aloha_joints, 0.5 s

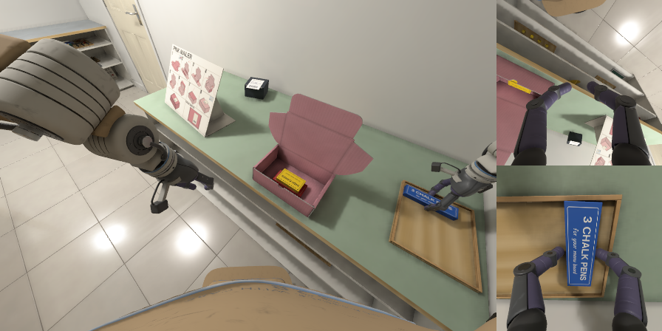R joints 103 69 -123 63 -70 13 127, 338 -622 23, 0 0 -100, 74 -67 0, 49, tips 0 -33 146, 0 33 146. L joints 117 24 -101 132 -68 -1 103, 337 119 152, 25 -19 -95, 14 98 -15, 24, tips 0 21 146, 0 -20 147. Torso joints 464. Base. Head -2 51. Camera 100 -5 527, 63 -2 -78, -3 -100 0
[2.039, 0.411, -1.769, 2.312, -1.186, -0.021, 1.790, 0.19, 0.000, 0.021, 0.146, 0.000, -0.020, 0.147, 1.792, 1.209, -2.152, 1.101, -1.230, 0.235, 2.224, 0.39, 0.000, -0.033, 0.146, 0.000, 0.033, 0.146, 0.464, 0.000, 0.000, 0.000, -0.031, 0.886]

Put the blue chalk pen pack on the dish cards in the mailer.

[2.039, 0.411, -1.769, 2.312, -1.186, -0.021, 1.790, 0.19, 0.000, 0.020, 0.146, 0.000, -0.020, 0.146, 1.792, 1.209, -2.152, 1.101, -1.230, 0.236, 2.224, 0.21, 0.000, -0.017, 0.143, 0.000, 0.013, 0.142, 0.464, 0.000, 0.000, 0.000, -0.032, 0.887]
